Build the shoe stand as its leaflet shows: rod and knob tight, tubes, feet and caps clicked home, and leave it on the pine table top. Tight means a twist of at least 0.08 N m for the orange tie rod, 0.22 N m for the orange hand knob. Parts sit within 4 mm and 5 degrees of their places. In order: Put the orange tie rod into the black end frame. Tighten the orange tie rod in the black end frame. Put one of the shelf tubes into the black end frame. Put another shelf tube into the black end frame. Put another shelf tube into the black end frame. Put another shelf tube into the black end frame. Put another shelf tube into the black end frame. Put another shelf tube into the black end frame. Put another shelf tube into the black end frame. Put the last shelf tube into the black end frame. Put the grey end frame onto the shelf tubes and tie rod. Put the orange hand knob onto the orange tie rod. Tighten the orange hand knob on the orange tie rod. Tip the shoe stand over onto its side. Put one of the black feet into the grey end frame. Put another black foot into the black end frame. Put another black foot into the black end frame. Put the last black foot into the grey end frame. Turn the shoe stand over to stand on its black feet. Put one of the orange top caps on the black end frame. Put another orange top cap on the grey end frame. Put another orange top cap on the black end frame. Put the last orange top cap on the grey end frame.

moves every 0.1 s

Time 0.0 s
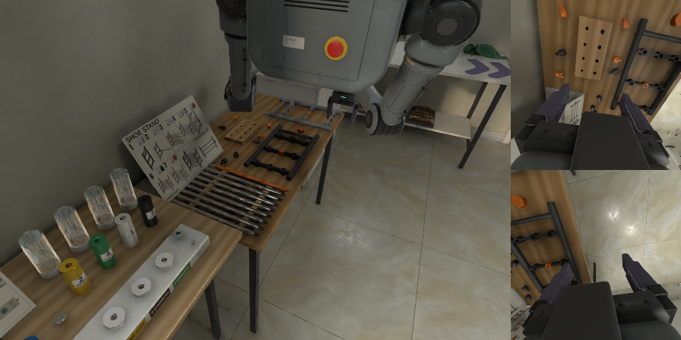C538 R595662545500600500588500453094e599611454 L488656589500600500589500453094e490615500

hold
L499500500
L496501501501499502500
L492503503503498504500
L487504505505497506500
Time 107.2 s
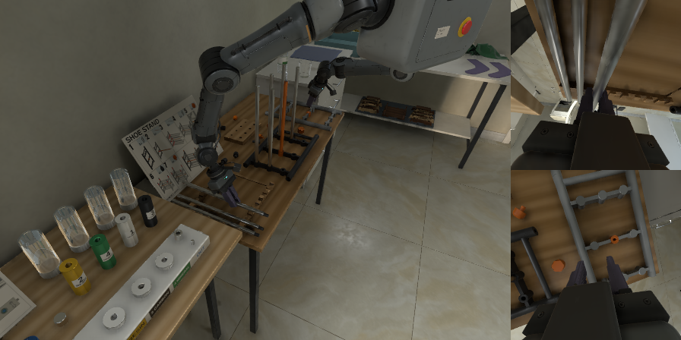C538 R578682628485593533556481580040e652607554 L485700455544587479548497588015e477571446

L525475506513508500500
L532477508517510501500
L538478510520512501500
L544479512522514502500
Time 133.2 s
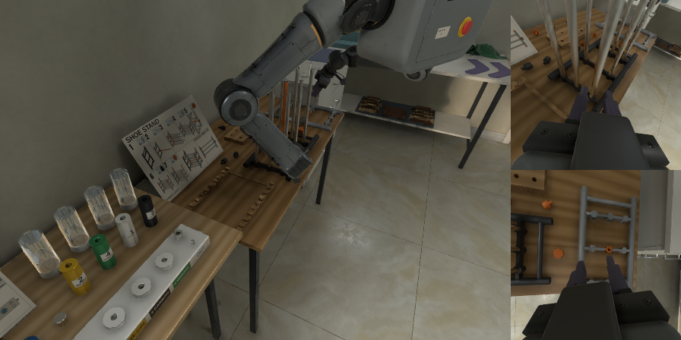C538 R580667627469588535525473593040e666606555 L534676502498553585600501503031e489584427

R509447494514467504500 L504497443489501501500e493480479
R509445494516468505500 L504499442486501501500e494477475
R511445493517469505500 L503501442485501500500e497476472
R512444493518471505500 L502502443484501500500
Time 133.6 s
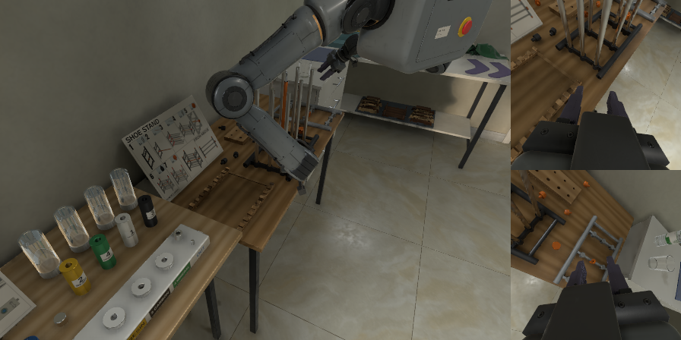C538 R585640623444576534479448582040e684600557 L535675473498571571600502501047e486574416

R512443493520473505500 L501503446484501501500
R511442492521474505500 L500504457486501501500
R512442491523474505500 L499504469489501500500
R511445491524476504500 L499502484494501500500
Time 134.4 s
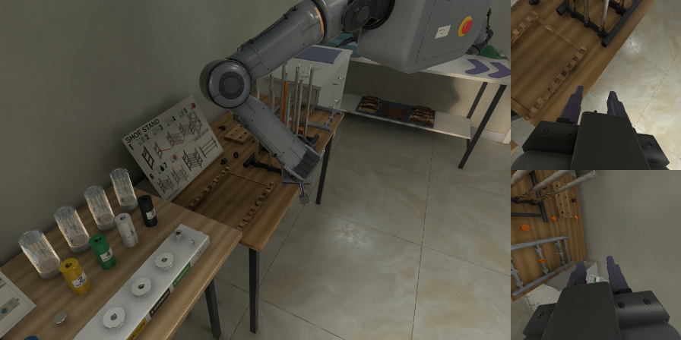C538 R594599616418550529452413514040e711581557 L534677456498583555600503498047e485565410

hold
hold
hold
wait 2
B501499500
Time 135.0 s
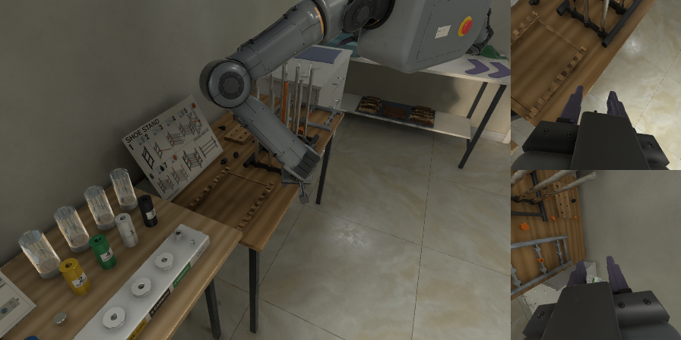C538 R593599616418550528452413513040e712581557 L534677456498583555600503498047e485565410

B502496499
B504490497
B507484495
B510479494
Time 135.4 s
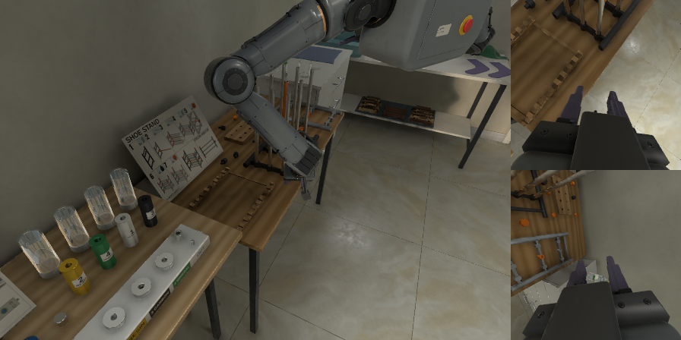C538 R598599621418550529452413514040e715581560 L537677461499583555600503497047e487565414

B512475493
B514470492
B517465491
R501499501 B519461490
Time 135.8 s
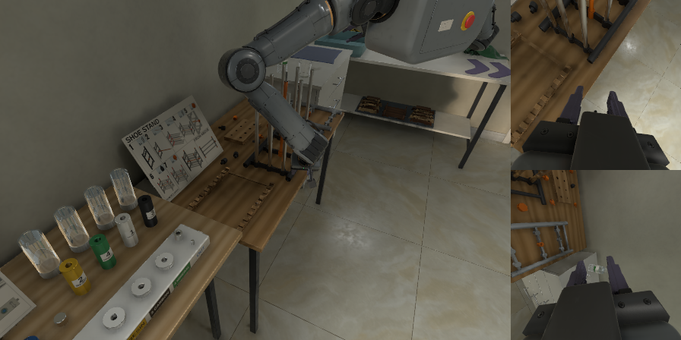C538 R611599634419550531452413515040e725581570 L546677476501583555600503494047e493565430

B520457489
B521453487
B523450486
B525447485
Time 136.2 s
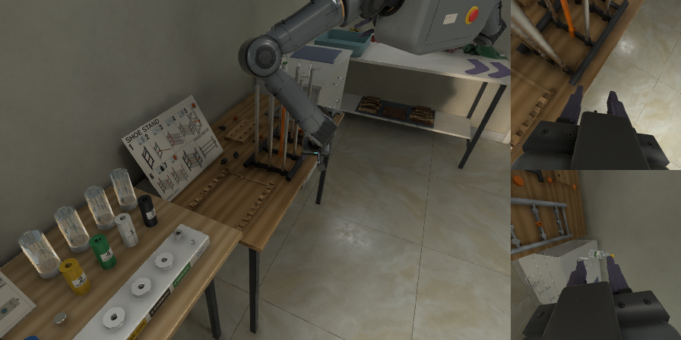C538 R630599654420550534453413517040e741581584 L559677499503583555599503490047e504565453

B526444485
B527441484
B528439484
B529437483
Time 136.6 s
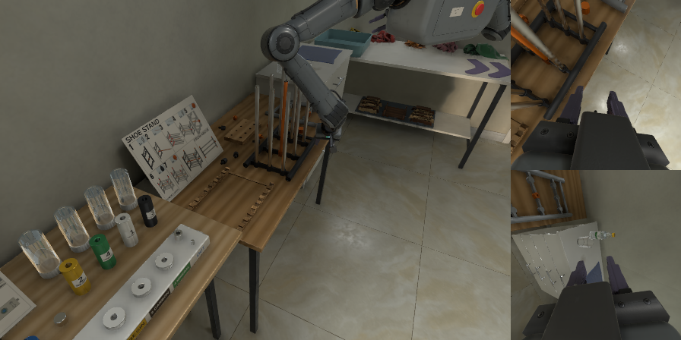C538 R656598677422550538454413519040e763581602 L577677526506583555599503485047e519565482

B530436483
B530435483
B530434482
B530434482
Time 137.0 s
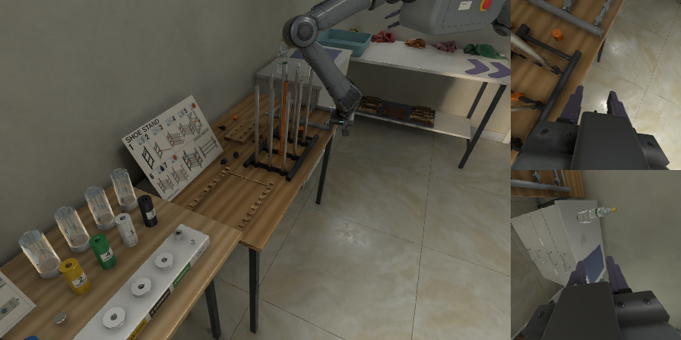C538 R685598701424550543455413522040e787581620 L598677554509583555598503480047e538565514

B530435482
B529436483
B529437483
B528439483
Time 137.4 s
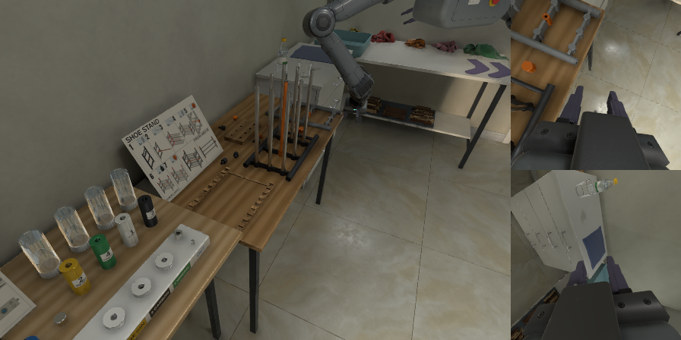C538 R715599723427550547456413524040e813581636 L620677581512583554597503475047e558565544

B528441484
B527443485
B525446486
B523449486
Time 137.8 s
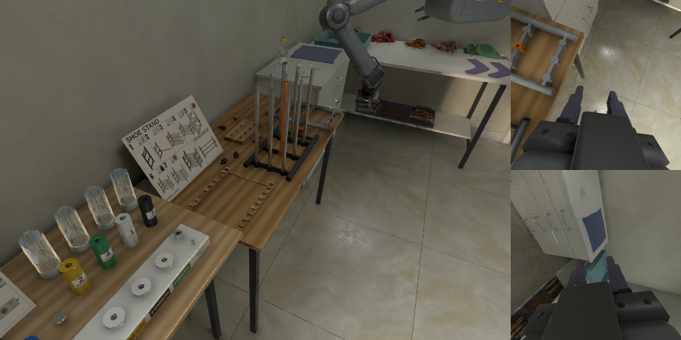C538 R742598741429550550458413526040e836581650 L640677603514583554595503470047e577565570

B522452487
B521456488
B519460489
B516465490
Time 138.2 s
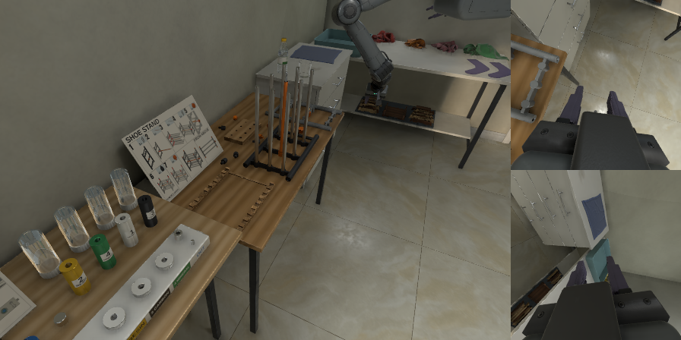C538 R761598752431550552458413528040e855581659 L655677618516583553594503467047e593565590

B514469492
B512474493
B510479494
B508483495
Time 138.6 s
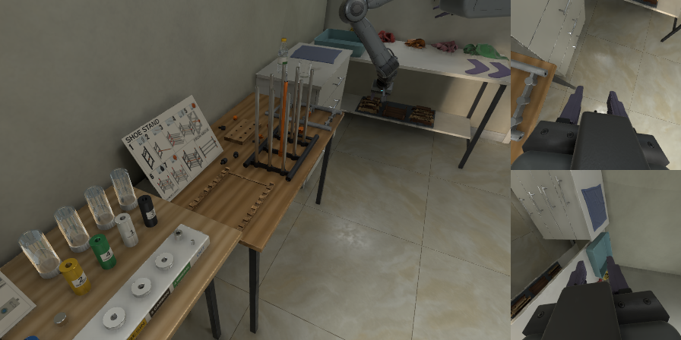C538 R776598760432550554459413529040e866581665 L666677629517583553594503465047e603565601

B506488497
B503494499
hold
hold
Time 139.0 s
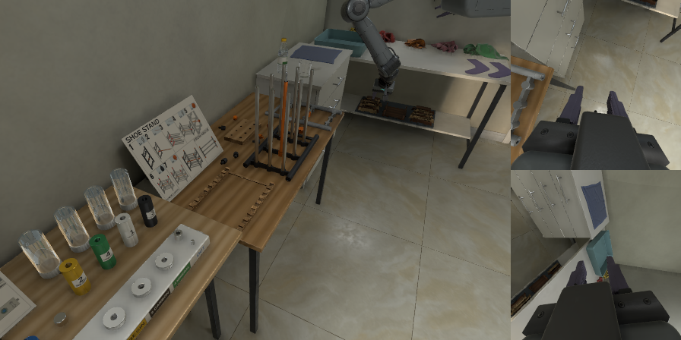C538 R778599762432550554459413529040e870581666 L668677630517583553593503465047e606565604

hold
hold
L493504490495501502500
L484508482490501504500
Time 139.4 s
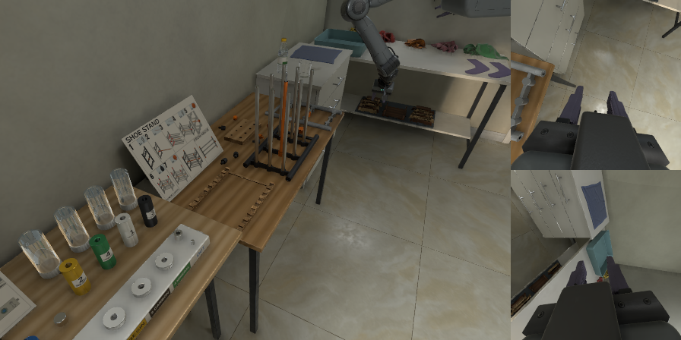C538 R778598762432550554459413529040e870581666 L666678627516586548593503464047e606564604

L474510486487501505500
L466511494487502505500
L458509504488502505500
L454506511489502504500
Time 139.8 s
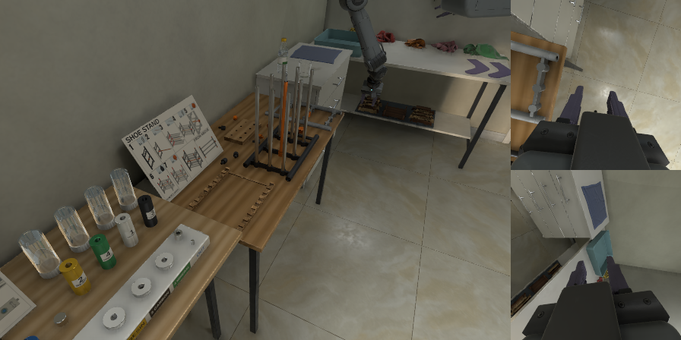C538 R778599762432550554459413529040e870581666 L650682627510594531592504461047e602554603

L451502516490502503500
L449499518491502503500
L447498518492502503500
L445497518492502502500
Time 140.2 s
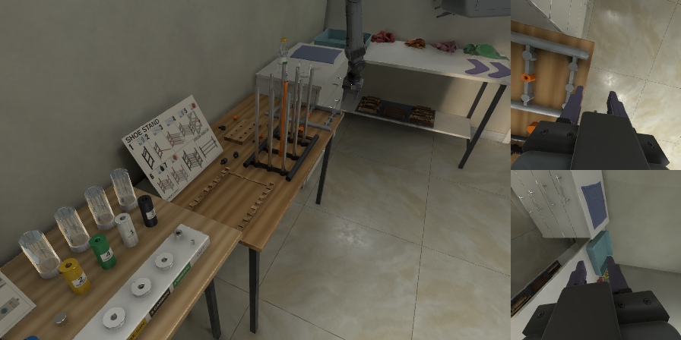C538 R778598762432550554459413529040e870581666 L627682635506598519591502458047e601544602

L443498519492502502500
L441499519493502503500
L441503519493502503500
L442508518493502502500
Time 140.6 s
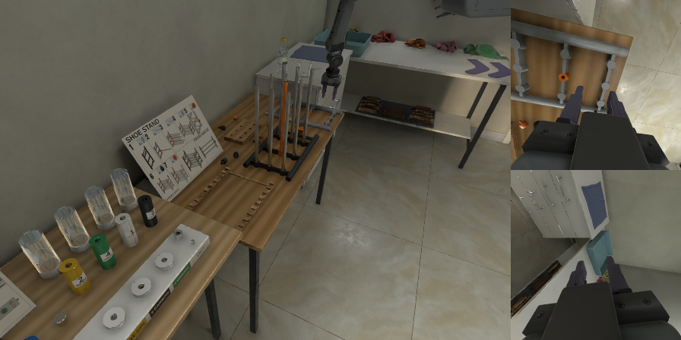C538 R778599761432550554459413529040e870581666 L601682644503600508589501455047e600544605

L447516518494502502500
L454524515494501502500e504527532
L467531511496501502500e506531536
L479534508498501502500e509533531
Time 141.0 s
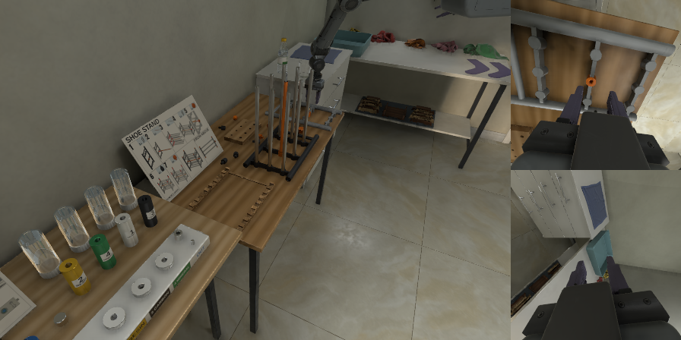C538 R778599762432550554459413529040e870581666 L583694650501600501588500453047e602555618

L490528503e509527520
L497519499e507518509
L498509499
hold
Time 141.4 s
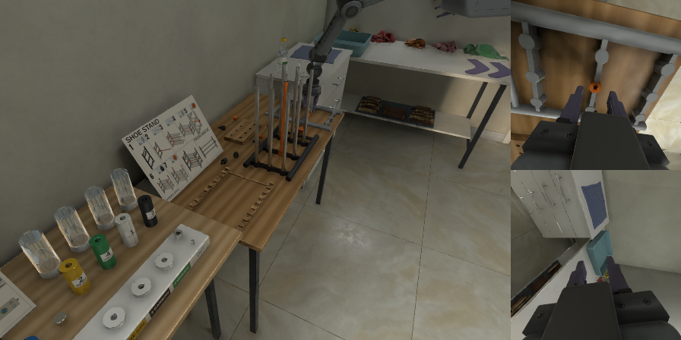C538 R778598762432550554459413529040e870581666 L581701650500600500588500453047e605564624

hold
hold
hold
L500511500
L499522499499500500500
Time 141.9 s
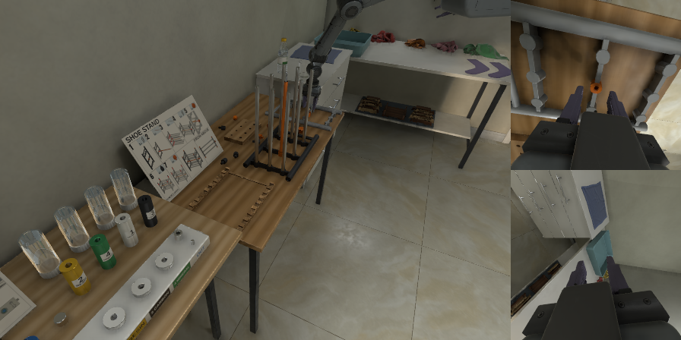C538 R778599762432550554459413529040e870581666 L581702650500600501588500453047e606566625

L502524499
L500520500
L499515500
L500510500500500501460
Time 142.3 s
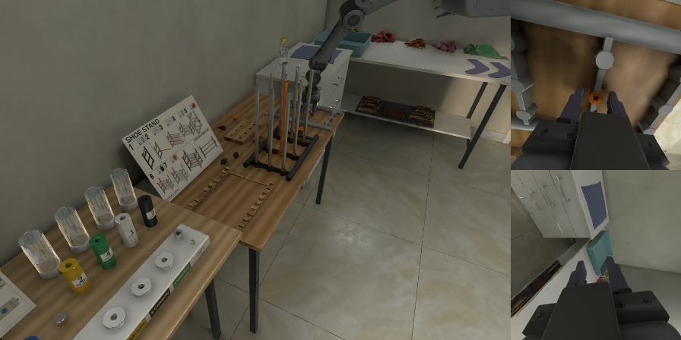C538 R778598762432550554459413529040e870581666 L581712650500600500588500453047e611575629

L500505501500500501460
L499502500500500500460
hold
L500500499500500500463
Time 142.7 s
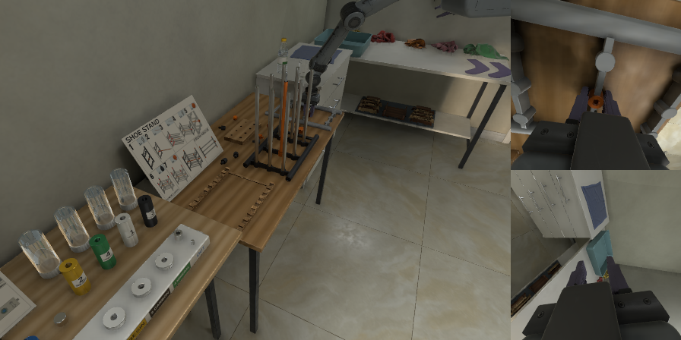C538 R778598762432550554459413529040e870581666 L581713650500600500588500453029e612577629

hold
hold
hold
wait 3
L500488500
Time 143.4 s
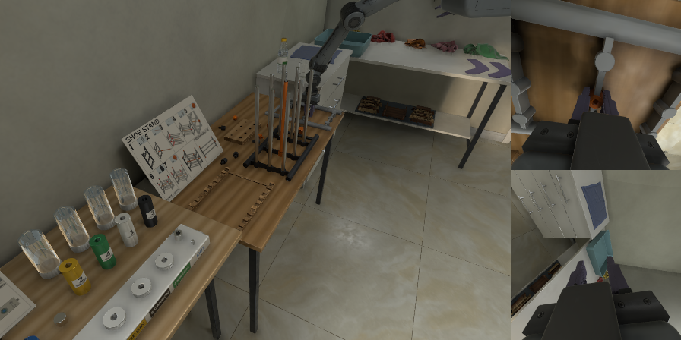C538 R778598762432550554459413529040e870581666 L581713650500600500588500453025e612577629

L500475500
L497463500
L498454499
L499446496500502500500
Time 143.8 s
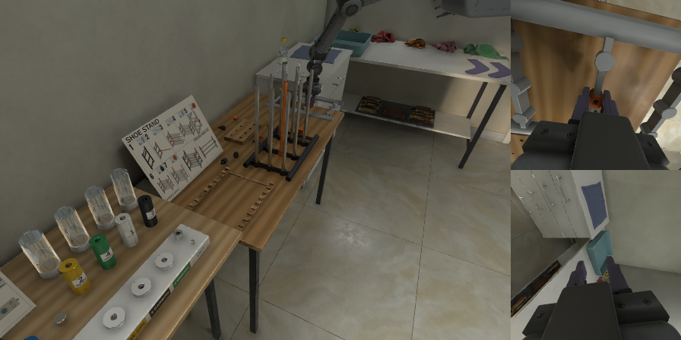C538 R778598762432550554459413529040e870581666 L581695650499600500588500453025e604562622

L498441493500504500500
L497438489500505499500
L496438486500506499500
L494438483500507499500
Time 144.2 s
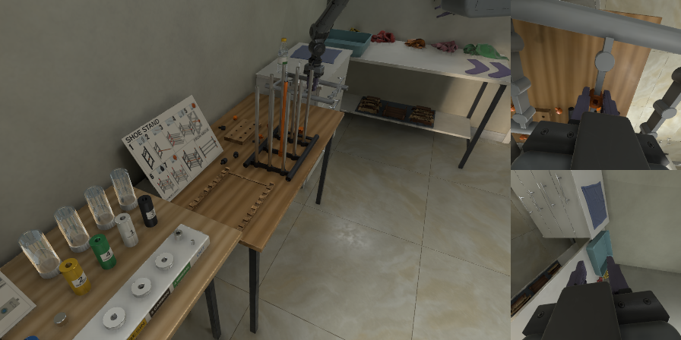C538 R778598762432550554459413529040e870581666 L580668644500600500584500445025e600541606

L494439481500507500500
L493439480500508500500e511468457
L492440479500509500500
L491441477500509499500
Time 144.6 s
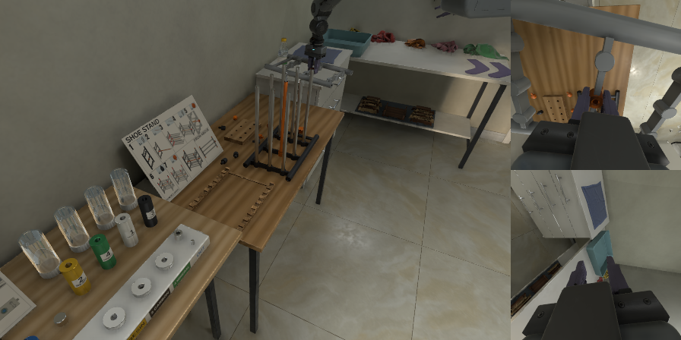C538 R778599761432550554459413529040e870581666 L576641635499600500575500434025e604526587

L490442474500509499500
L488444472500510500500
L486446469500511500500e520476473
L482450465501512500500
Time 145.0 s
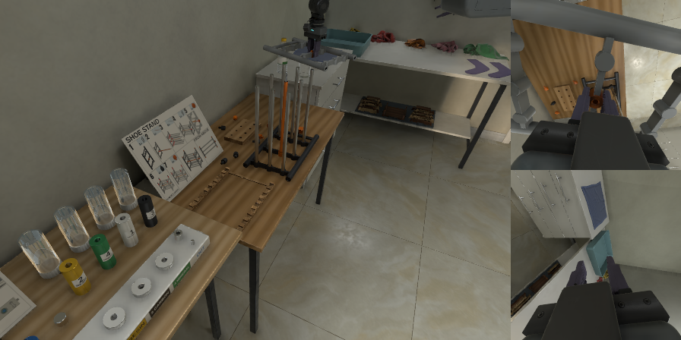C538 R778598762432550554459413529040e870581666 L571616622500600500563500422025e612514574

L479455461501514500500
L475464455500516500500
L472473451500518501500
L471482448500521501500
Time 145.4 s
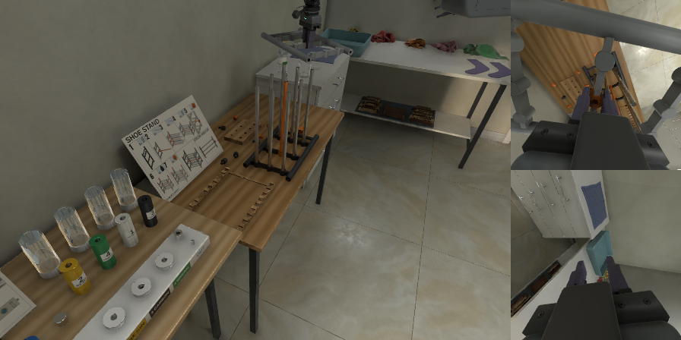C538 R778598762432550554459413529040e870581666 L559602601500600501540501408025e619504568

L470488446500524501500
L470492445499526501500
L471493444499527501500
L473496445500527500500
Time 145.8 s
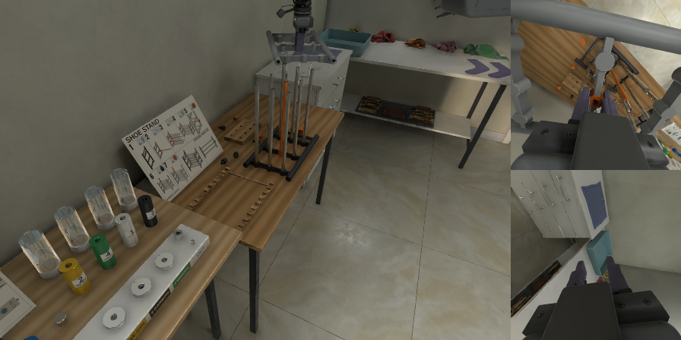C538 R778598762432550554459413529040e870581666 L546599577500600501500501400025e618500572

L474500446500528500500
L475506449499527501500
L477510454499525502500
L484515466500519501500
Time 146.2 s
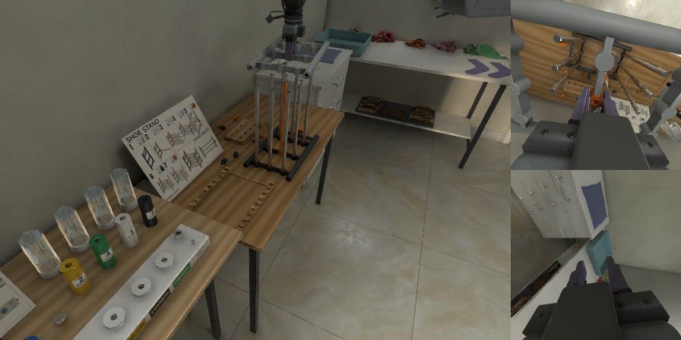C538 R778598762432550554459413529040e870581666 L536602556500600501460501408025e611507579

L490518479500511500500
L495517491499505500500
L497513497499502501500
L499507499500501501500
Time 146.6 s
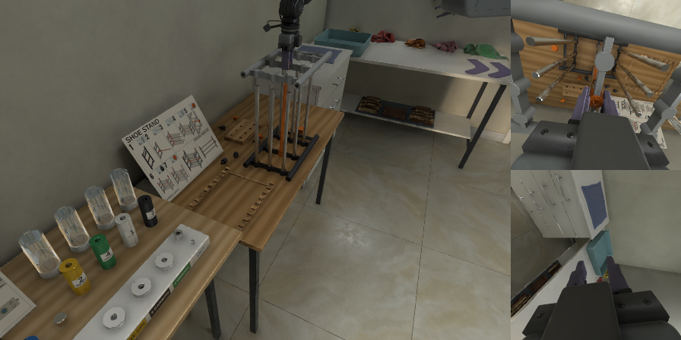C538 R778598762432550554459413529040e870581666 L534608552499600500453500412025e608516580

hold
hold
hold
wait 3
L500503500501500499500
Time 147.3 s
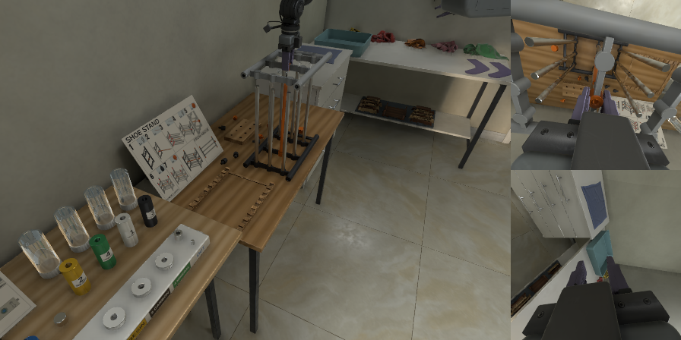C538 R778598762432550554459413529040e870581666 L534609552499600500453500412025e609516580

L500506500
L500509500
L500510500
L500511500
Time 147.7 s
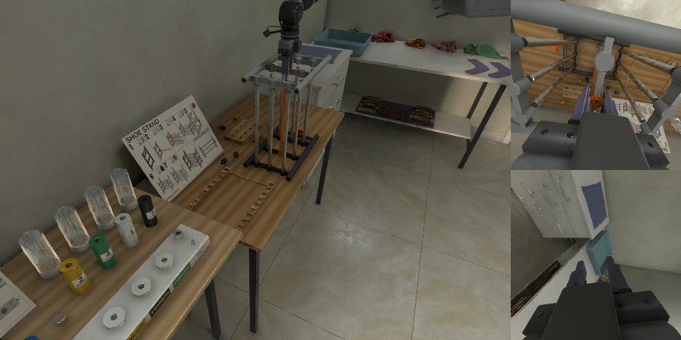C538 R778598762432550554459413529040e870581666 L534613552500600501453501412025e608519580

L500512500
L500513500
L499512500
L500512501
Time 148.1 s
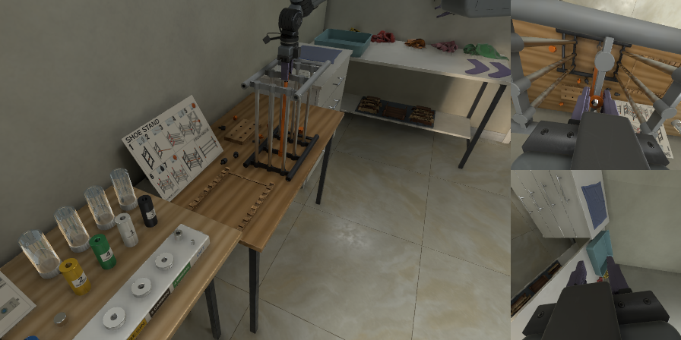C538 R778598762432550554459413529040e870581666 L534619552500600501453501412025e607523580

L501511502
L501506501
L501504502
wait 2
L500502501
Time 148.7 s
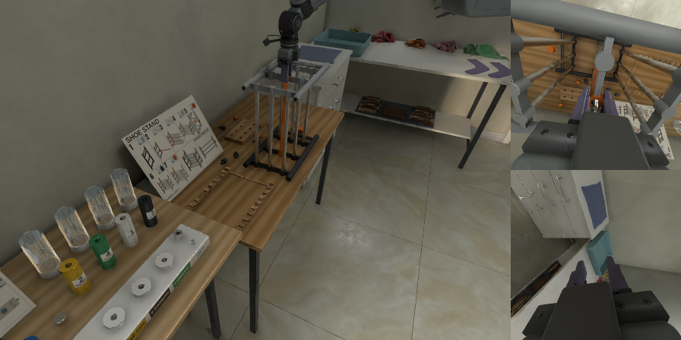C538 R778599762432550554459413529040e870581666 L534621552500600500453500412025e607524580

L500500500500500499522
hold
hold
L500500500
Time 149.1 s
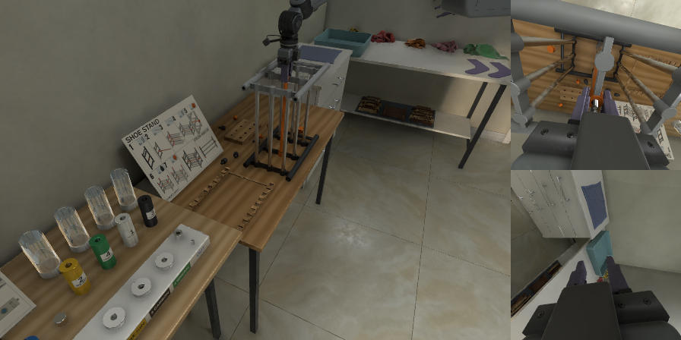C538 R778599762432550554459413529040e870581666 L534621552500600500453500412032e607524580

hold
hold
hold
hold
L500489500
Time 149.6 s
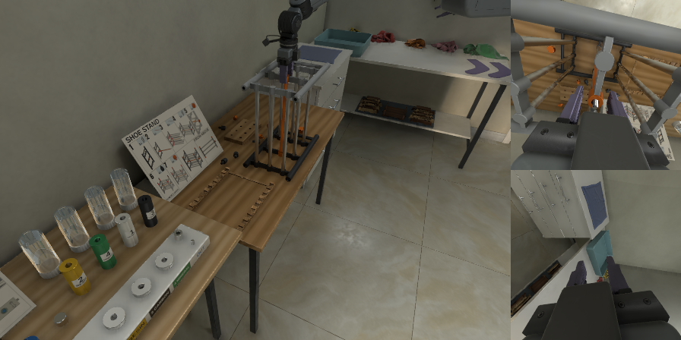C538 R778598762432550554459413529040e870581666 L534621552500600500453501412047e607525581

L500478500
L500469499
L501467501e504480499
L502470505e505480499
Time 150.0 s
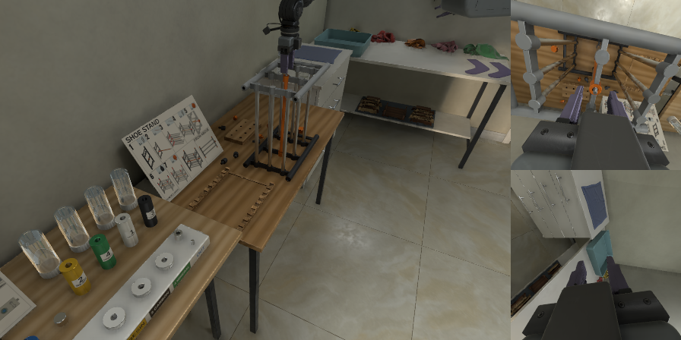C538 R778599762432550554459413529040e870581666 L534608552500600500453500412047e608517580

L504477513501502500500e506478499
L509484528501504500500e509472498
L514489542500505500500e512468497
L517495551500507500500e513472497
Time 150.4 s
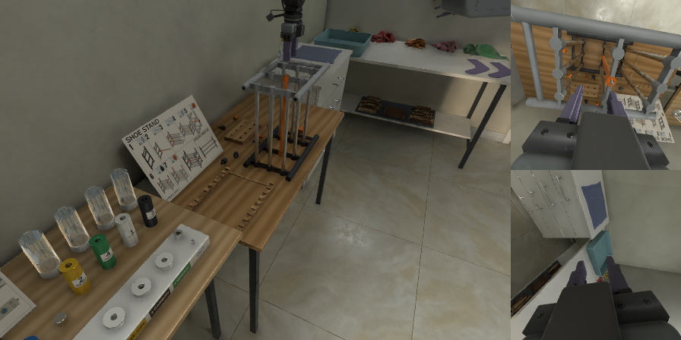C538 R778598761432550554459413529040e870581666 L537601561500600501450501414047e612504579

L519500555500508500500
L520506556500507499500
L520511556500507499500
L521516556501508500500
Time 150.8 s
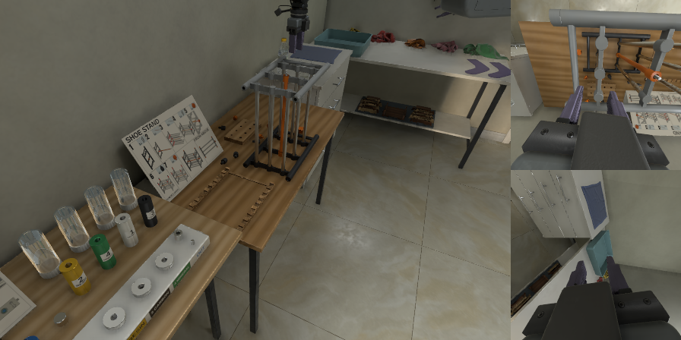C538 R778598762432550554459413529040e870581666 L545602585500600500440500420047e616497579

L521519555501508500500
L521523553500507500500
L520527551500507500500e489515507
L520531548501507500500
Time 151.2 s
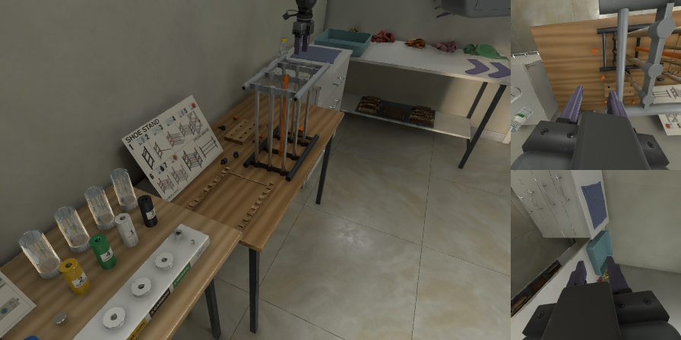C538 R778598762432550554459413529040e870581666 L556612611499600500430500428047e613500582

L520534546501507500500
L519539542500507500500
L518544538500508500500
L516549531500509500500
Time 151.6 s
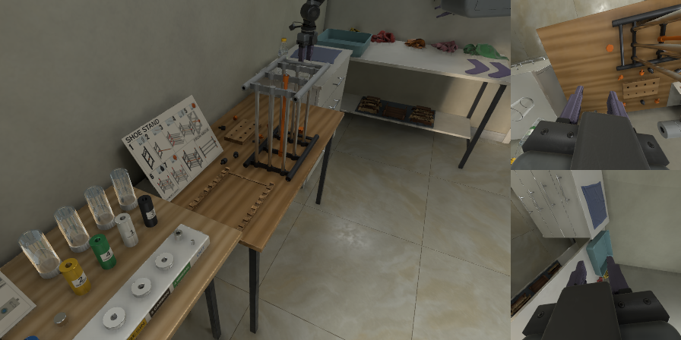C538 R778598762432550554459413529040e870581666 L565630630500600500423500437047e606512589

L514553522500509500500
L511557510500510500500
L507558498500510500500
L502557485500509501500
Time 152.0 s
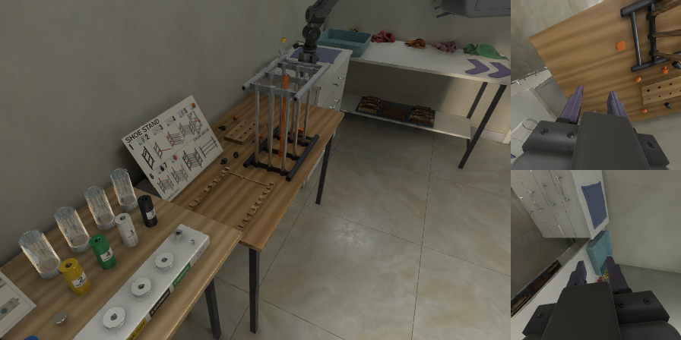C538 R778598762432550554459413529040e870581666 L570655636500600500414500449047e601528598

L498555476500509501500
L495551469500509500500
L494549465501508500500
L492547462501507501500
